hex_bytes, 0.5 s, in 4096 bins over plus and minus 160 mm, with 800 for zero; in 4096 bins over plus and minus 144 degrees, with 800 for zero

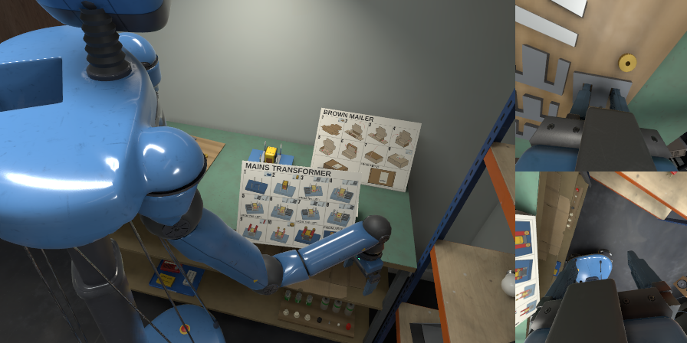R 344 955 628, 0 100 0, 38 0 -93, 94. L -396 1056 1256, 0 100 0, -10 0 -100, 38. Base. Camera 1936, 3 65 76, 100 -4 0

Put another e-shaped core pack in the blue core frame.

8008008008008008000008068007FC800800800FF5800800800
